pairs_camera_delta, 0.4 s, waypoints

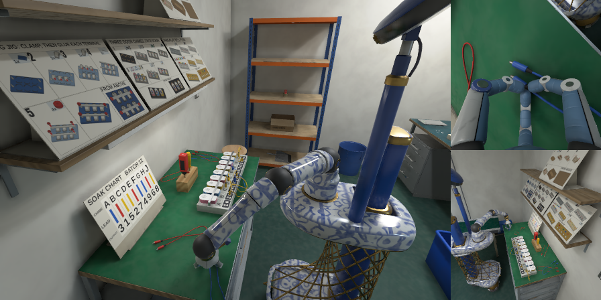R -68 450 977, 0 55 83, 2 83 -55, 6, tips 0 -11 131, 11 6 131, -8 4 130. Base. Camera 837, 0 -90 -43

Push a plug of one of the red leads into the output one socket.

position x=-1 y=-32 z=-13 rotation rx=+0.3 ry=-0.3 rz=+0.1 grip=-6 thumb thumb_x=+0 thumb_y=+3 thumb_z=-1 index index_x=-5 index_y=-3 index_z=-3 middle middle_x=+4 middle_y=-1 middle_z=-2 | base forward=+0 left=+0 turn_left=+0.0
